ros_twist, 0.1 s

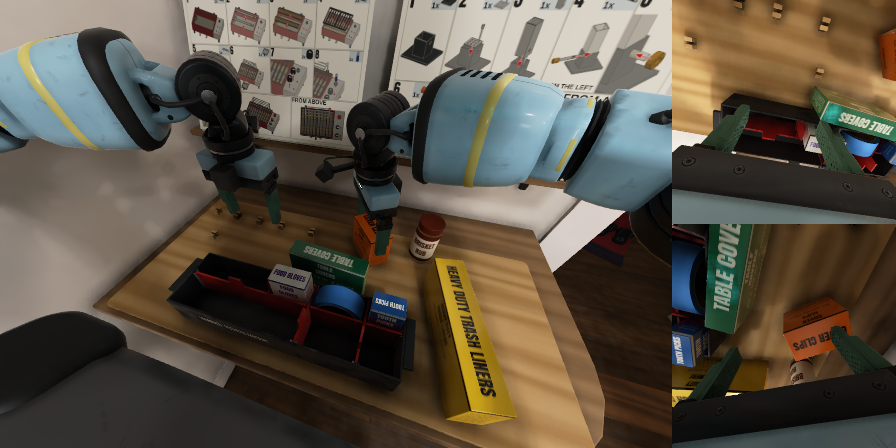R 531 54 152, 2 -5 -100, 88 47 -1, 110. L 461 272 196, 0 0 -100, 0 -100 0, 82. Base. Camera 199 25 477, 68 22 -70, 30 -95 0

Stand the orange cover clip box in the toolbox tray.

right_twist: {linear: {x: 0.090, y: 0.044, z: -0.064}, angular: {x: 0.06, y: 0.05, z: 0.32}}
right_gripper: {position: 0.110}
left_twist: {linear: {x: 0.000, y: 0.000, z: 0.000}, angular: {x: 0.00, y: 0.00, z: 0.00}}
left_gripper: {position: 0.082}
cmd_vel: {linear: {x: 0.000, y: 0.000}, angular: {z: 0.00}}
